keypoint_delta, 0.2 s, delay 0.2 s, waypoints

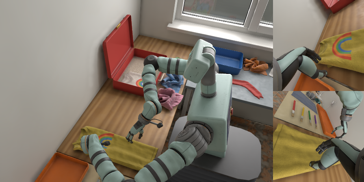R 44 1093 850, 1 100 3, -87 3 -50, 36, tips 13 15 105, 18 64 105, 3 64 105. L -191 1092 782, 1 100 5, 52 4 -85, 36, tips 13 -15 105, 18 -64 105, 3 -63 105. Base. Camera 1171, 3 67 75, 100 -4 0

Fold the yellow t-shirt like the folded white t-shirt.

R473503537508502484488500507t500499500i500501500m500501500 L538505490506499492492501494t500501500i500499500m500500500 B500500500
